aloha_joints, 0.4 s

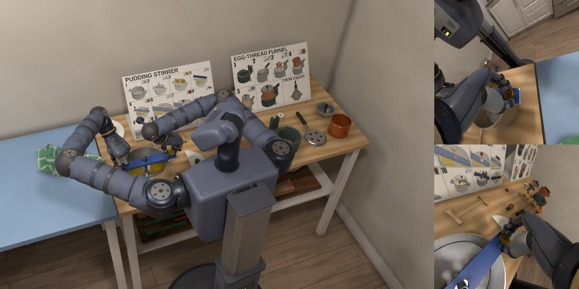R joints 95 -6 -100 88 87 -116 166, 443 36 118, 0 0 -100, 26 -96 0, 20, tips 14 29 124, 24 64 125, 6 64 125, -10 43 56, -22 42 51. L joints 99 47 -109 85 129 -98 -123, 460 261 118, 0 -1 -100, 93 36 0, 21, tips 15 -28 124, 24 -63 126, 6 -63 125, -10 -43 56, -22 -42 51. Torso joints 703. Base. Camera -761 517 1520, 60 -35 -72, -45 -89 6
[1.728, 0.814, -1.904, 1.490, 2.246, -1.719, -2.147, 0.21, 0.015, -0.028, 0.124, 0.024, -0.063, 0.126, 0.006, -0.063, 0.125, -0.010, -0.043, 0.056, -0.022, -0.042, 0.051, 1.657, -0.098, -1.751, 1.539, 1.519, -2.018, 2.904, 0.21, 0.014, 0.029, 0.124, 0.024, 0.064, 0.125, 0.006, 0.064, 0.125, -0.010, 0.043, 0.056, -0.022, 0.042, 0.051, 0.703, 0.000, 0.000, 0.000]

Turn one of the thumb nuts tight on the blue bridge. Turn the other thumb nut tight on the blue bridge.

[1.729, 0.785, -1.902, 1.491, 2.202, -1.774, -2.252, 0.06, 0.016, -0.040, 0.121, 0.023, -0.055, 0.123, 0.006, -0.058, 0.122, -0.011, -0.043, 0.056, -0.022, -0.042, 0.051, 1.782, -0.158, -1.890, 1.471, 1.741, -1.899, 2.991, 0.06, 0.016, 0.043, 0.120, 0.023, 0.057, 0.123, 0.006, 0.059, 0.123, -0.010, 0.042, 0.056, -0.022, 0.042, 0.051, 0.703, 0.000, 0.000, 0.000]
